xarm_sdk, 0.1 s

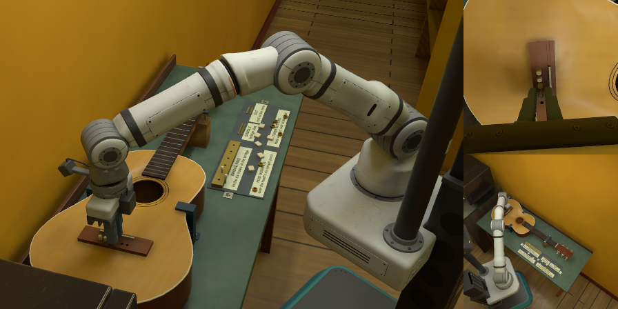R 322 637 132, 0 0 -100, 47 -88 0, 13. Base. Camera -342 1083 940, 51 -61 -61, -74 -67 5
arm.set_servo_cartesian([322.1, 636.6, 131.6, -180.0, 0.0, 28.0])
arm.set_gripper_position(101)
base.move(0.0, 0.0, 0.0)

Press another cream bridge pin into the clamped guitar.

arm.set_servo_cartesian([320.6, 635.6, 140.8, -180.0, 0.0, 28.0])
base.move(0.3, 0.0, 0.0)
